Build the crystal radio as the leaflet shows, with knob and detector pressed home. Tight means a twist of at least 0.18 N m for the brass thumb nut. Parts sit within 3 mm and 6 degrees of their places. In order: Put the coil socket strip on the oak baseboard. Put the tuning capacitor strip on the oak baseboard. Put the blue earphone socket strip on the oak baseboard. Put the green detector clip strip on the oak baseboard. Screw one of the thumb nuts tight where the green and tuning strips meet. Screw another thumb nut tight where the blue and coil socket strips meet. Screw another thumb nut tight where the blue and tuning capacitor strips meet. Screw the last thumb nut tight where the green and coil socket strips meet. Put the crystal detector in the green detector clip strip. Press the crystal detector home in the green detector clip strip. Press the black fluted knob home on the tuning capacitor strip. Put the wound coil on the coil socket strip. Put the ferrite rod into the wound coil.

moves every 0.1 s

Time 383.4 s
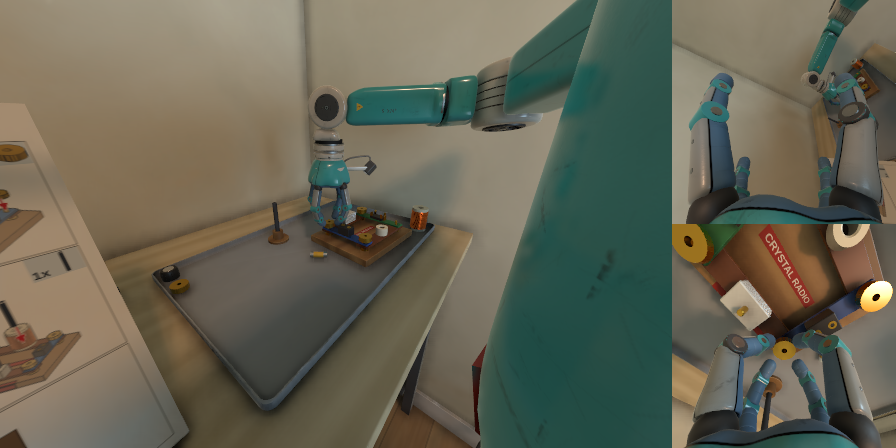C524 R500547364499600500453500412031t500478623i522500623m500522623r478500623e571489351 L454457272537508592588529462126t500573623i573500623m500427623r427500623e393496184 E449524

R501499499500444499500
R500499499500443500500
R500499500501443500500
R501498500501444500500
R501498500501444500500
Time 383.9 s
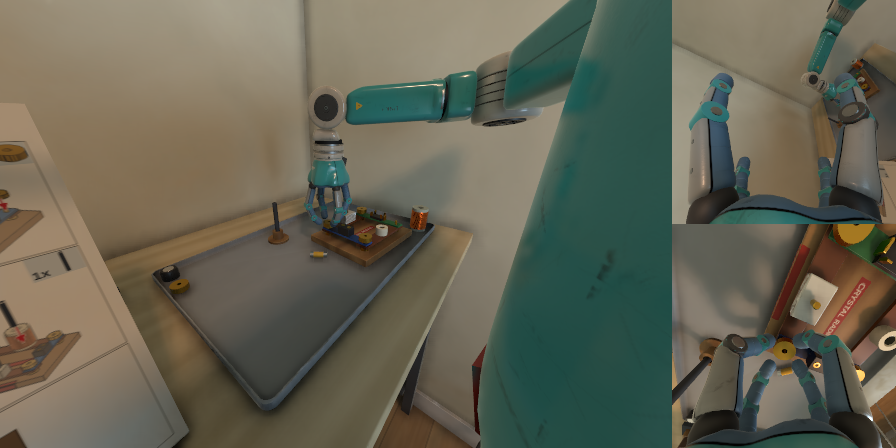C524 R500547364500600500553500415031t500478623i522500623m500522623r477500623e571487352 L454457272537508592588529462126t500573623i573500623m500427623r427500623e393496184 E449524

R501499500501443500500
R500499499500444500500
R500498499500444499500
R501498500501443499500
R501499500501444500500
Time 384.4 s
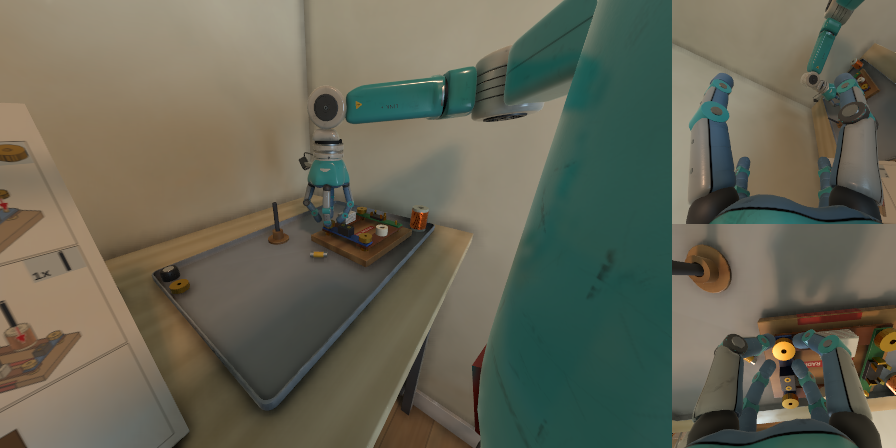C524 R500547364500600500600500503031t500478623i522500623m500522623r477500623e571485352 L454457272537508592588529462126t500573623i573500623m500427623r427500623e393496184 E449524

R501499499500443500500
R501499499500443500500
R500499500501444500500
R500498500501444500500
R500498500500443500500
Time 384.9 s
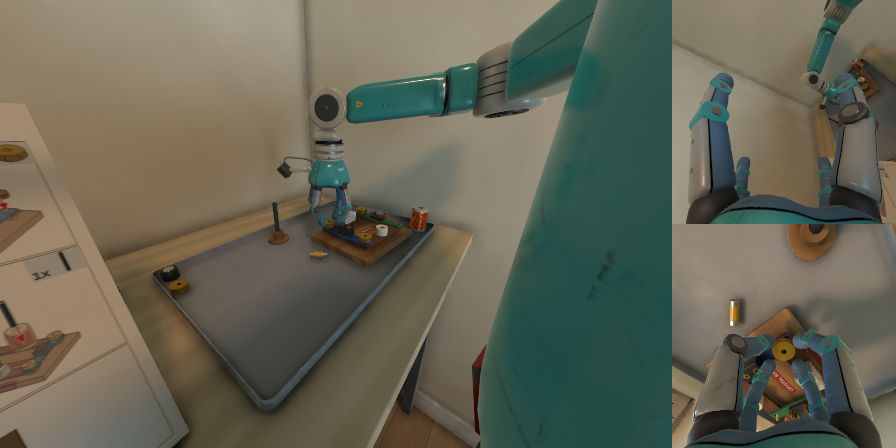C524 R500547364499600500547500588031t500478623i522500623m500522623r477500623e571484352 L454457272537508592588529462126t500573623i573500623m500427623r427500623e393496184 E449524

R501499500500444499500
R501499499501443499500
R501498499501443500500
R500498500500444500500
R500499500500444500500
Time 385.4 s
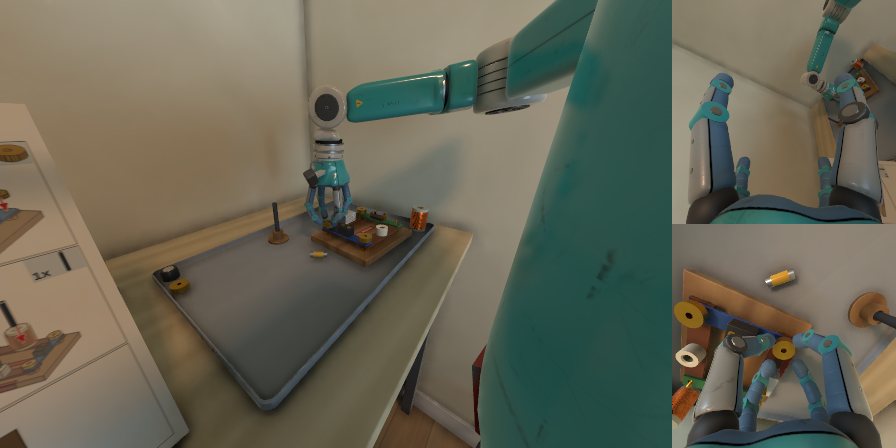C524 R500547364500600500447500585031t500478623i522500623m500522623r477500623e571483352 L454457272537508592588529462126t500573623i573500623m500427623r427500623e393496184 E449524

R500501499500453500500
R501504499501473500500
R501505499
R500503499500499500500
R500500500
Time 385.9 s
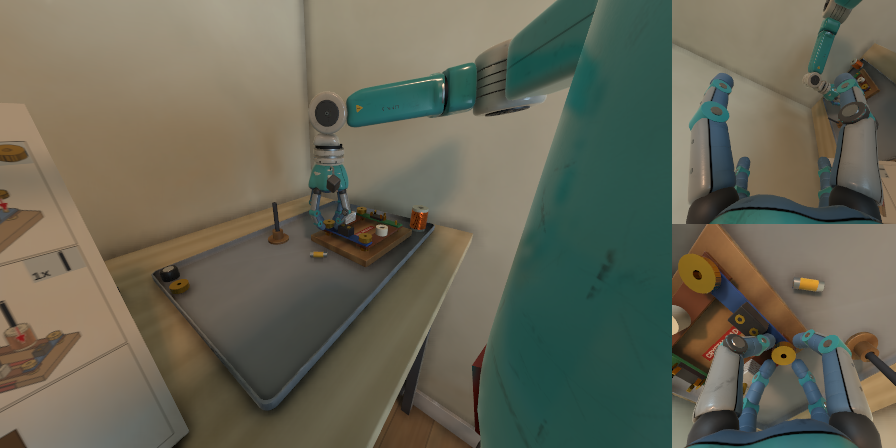C524 R500549364499600500422500562031t500478623i522500623m500522623r477500623e571483352 L454457272537508592588529462126t500573623i573500623m500427623r427500623e393496184 E449524

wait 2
Rt500505500i495500500m500495500r504500500
hold
Rt500505500i494500500m500495500r504500500
Rt500501500i495500500m500495500r505500500
Rt500502499i498500499m500499499r503500500
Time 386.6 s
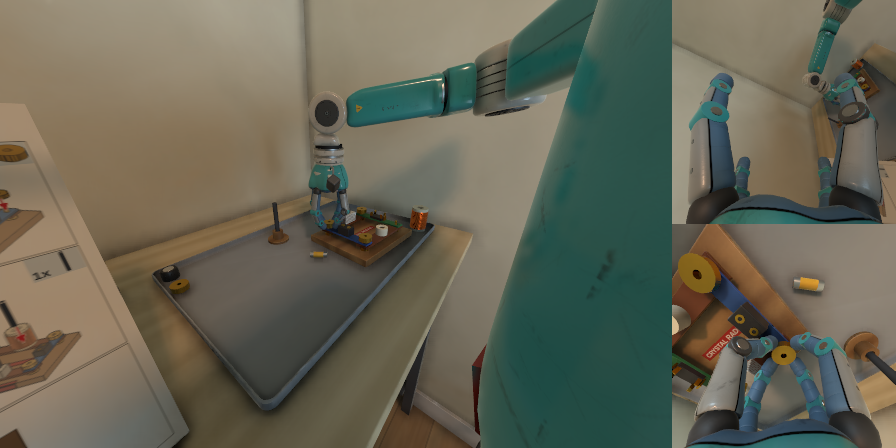C524 R500549364499600500422500562023t500481624i518500624m500518624r481500623e571483352 L454457272537508592588529462126t500573623i573500623m500427623r427500623e393496184 E449524

Rt500507497i490500496m500491496r508500497
Rt500514493i482500490m500482490r517500491
Rt500515493i480500489m500481490r518500490
R501499500500509500500t500513493i482500490m500483491r516500491
R501498500500530500500t500512494i483500491r515500492
R501498499500548500500t500513493i482500490m500483491r516500491
R500498500500555500500t500512494i483500491m500484492r515500492
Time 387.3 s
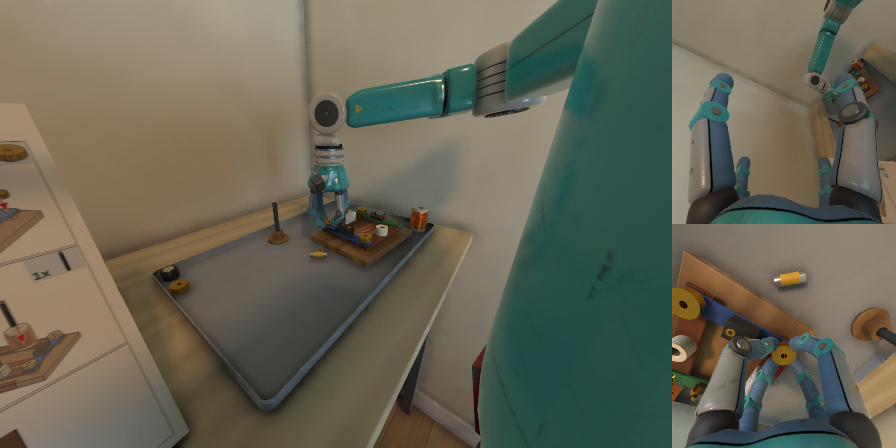C524 R500549364500600500452500588020t500483623i517500623m500517623r483500622e571484352 L454457272537508592588529462126t500573623i573500623m500427623r427500623e393496184 E449524

R500498500499556500500
R501498500499556500500
R501498499500556500500
R500498499500556500500
R500499499500556501500
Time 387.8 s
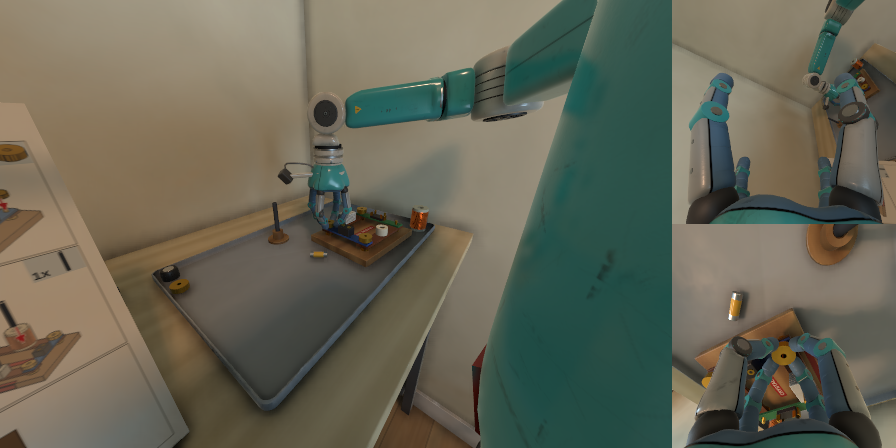C524 R500549364501600499551500586020t500483623i517500623m500517623r483500622e570485352 L454457272537508592588529462126t500573623i573500623m500427623r427500623e393496184 E449524

R500499499500556501500t500513493i481500489m500481490r517500490
R500499499500557501500t500515492i479500488m500479488r519500489
R500499499501557500500t500517491i477500486m500477486r521500487
R500498499501557500500t500513494i482500490m500482490r516500491
R500498500500556501500t500511495i483500492m500484492r515500493
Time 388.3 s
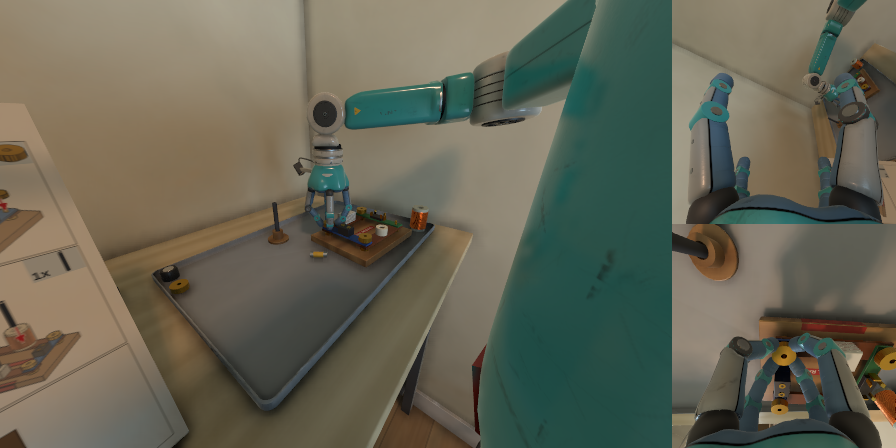C524 R500549364501600500600499499020t500483623i517500623m500517622r483500622e570487352 L454457272537508592588529462126t500573623i573500623m500427623r427500623e393496184 E449524

R500498500500553501500
R500498500500544500500t500513493i481500489m500481490r517500491
R500499499500537500500t500515492i479500488m500479488r520500489
R500499499500534501500t500516491i477500486m500477487r522500487
R500499499501533501500m500477486
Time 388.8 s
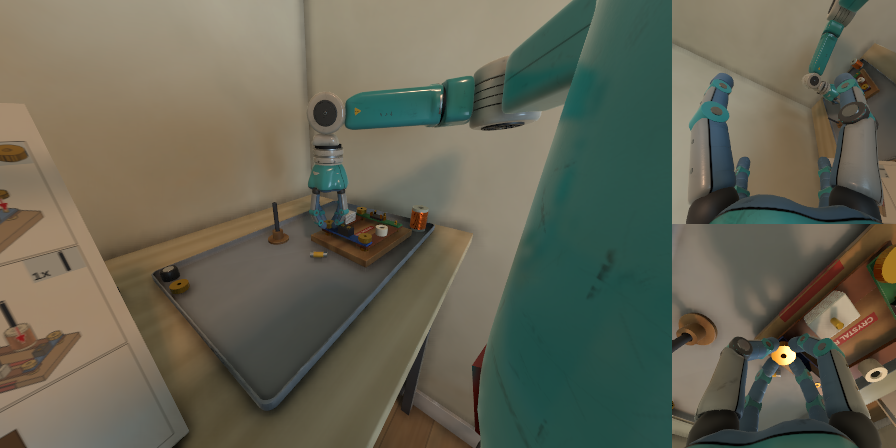C524 R500549364501600499569499428019t500483623i516500623m500516623r483500623e571489352 L454457272537508592588529462126t500573623i573500623m500427623r427500623e393496184 E449524

R500499499501533500500
R500499499500528501500
R500499500500516501500
hold
hold
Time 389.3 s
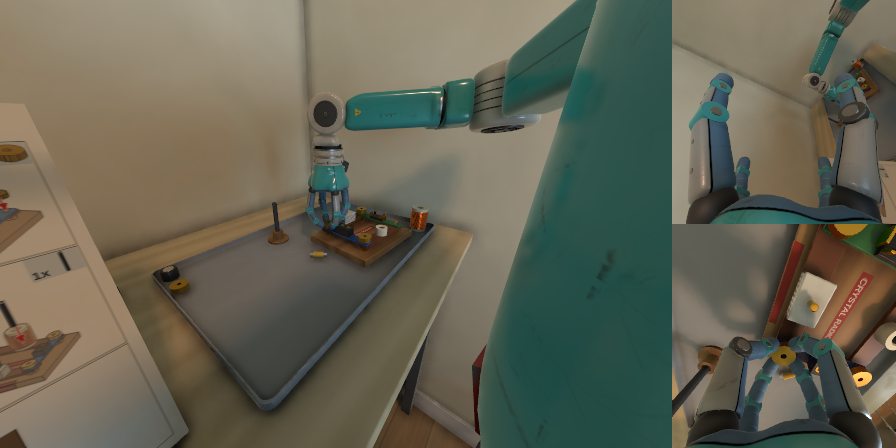C524 R500549364500600499538499407019t500484623i516500623m500516622r483500622e571490351 L454457272537508592588529462126t500573623i573500623m500427623r427500623e393496184 E449524

Rt500517491i476500485m500476485r523500486
R500500499t500522486i470500478m500470478r529500479
R500503499501502500500i469500478m500469478r530500479
R500505499500515500500r530500479
R501506500500532500500t500522486i469500477
R501506500499541500500
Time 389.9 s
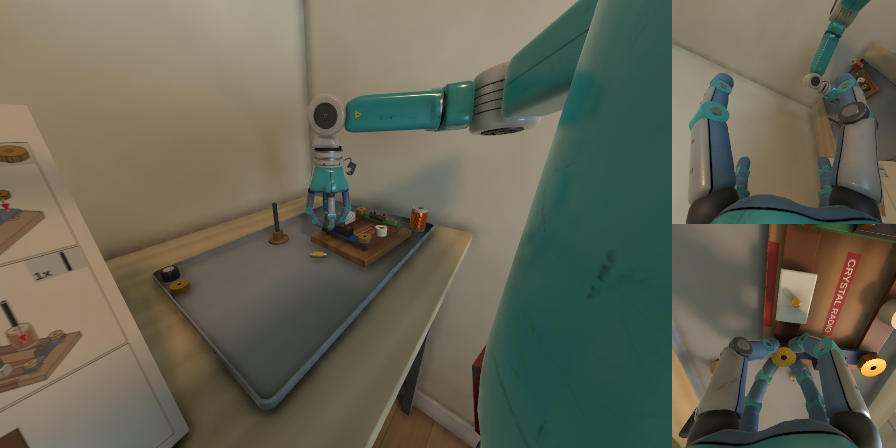C524 R500550365500600500508500400018t500484622i516500622m500516622r484500622e571491352 L454457272537508592588529462126t500573623i573500623m500427623r427500623e393496184 E449524

R500505499499543500500
R500505500499530500500
R500505500500513500500
R500504499500504500500
hold
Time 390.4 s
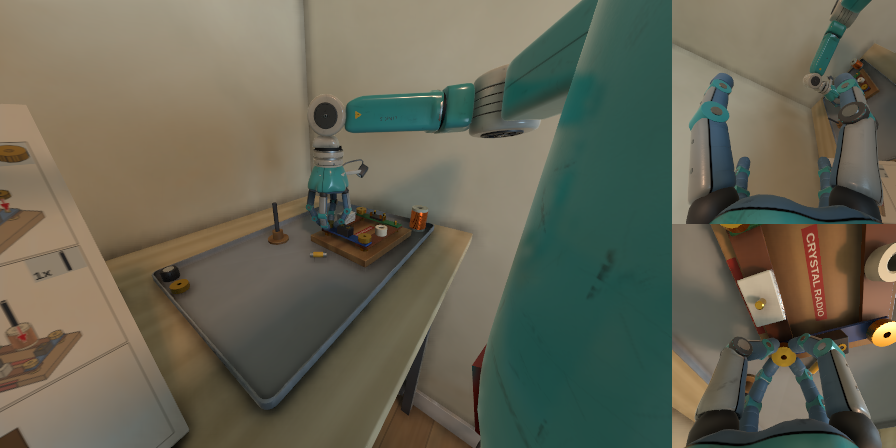C524 R500550364500600500475500403018t500484622i516500622m500516622r484500622e571492351 L454457272537508592588529462126t500573623i573500623m500427623r427500623e392496184 E449524

hold
hold
R500499500t500514493i480500489m500480489r519500490
R500498500t500502499i496500499m500496499r504500499
Rt500499500i501500500m500501500r499500500
Rt500497500i502500500m500502500r498500500
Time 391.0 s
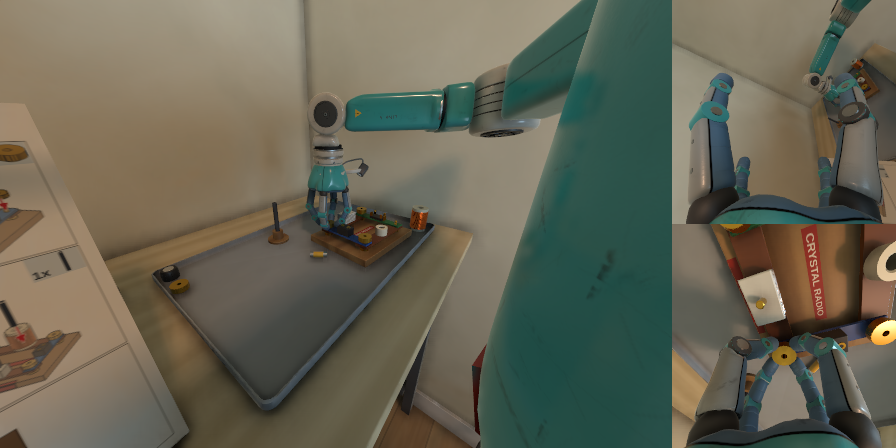C524 R500549364500600500475500403022t500482623i518500623m500518623r482500622e571491351 L454457272537508592588529462126t500573623i573500623m500427623r427500623e393496184 E449524

Ri502500499m500502499r497500499
R501497499
R500487498500498500500t500499500
R497476497500493500500r501500500
R488474492500480500500i501500500m500501500r500500501
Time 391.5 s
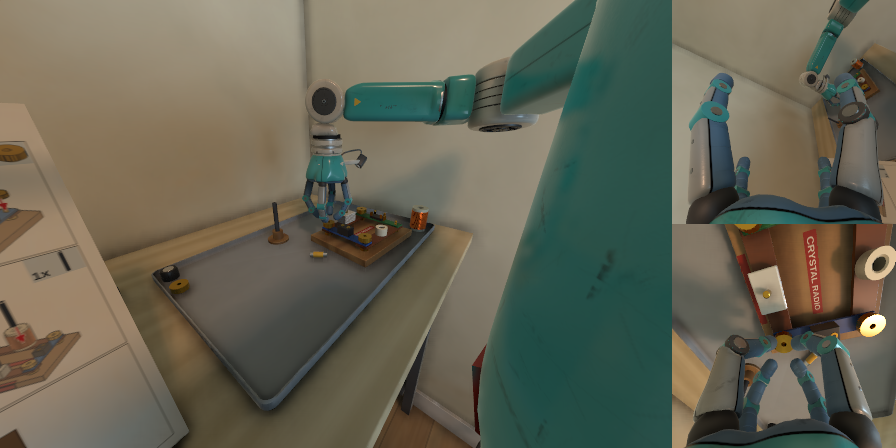C524 R498543363500600500482500402026t500480623i519500622m500520622r480500622e571489352 L454457272537508592588529462126t500573623i573500623m500427623r427500623e393496184 E449524

R481479486500467500500t500499500i502500501m500502501r499500501
R477486483500460500500t500498500r498500501
R476490483500459500500i502500501m500502501
R477494483500458499500
R477496483501459500500
